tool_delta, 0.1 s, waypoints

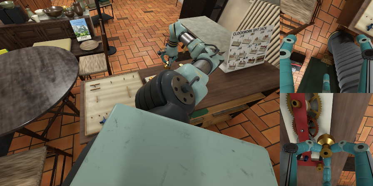R 205 536 664, 0 100 0, 12 0 99, 20, tips 0 -19 131, 15 9 132, -14 10 132. L -458 279 20, 0 100 0, 32 0 95, 142, tips 0 82 147, 71 -41 147, -71 -41 147. Base. Head -71 53. Camera 654, 0 80 60, 100 0 0

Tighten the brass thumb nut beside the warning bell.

R500499499500500411508t500495500i503502500m498501500 L500499500500500500500 B500500500 E502500
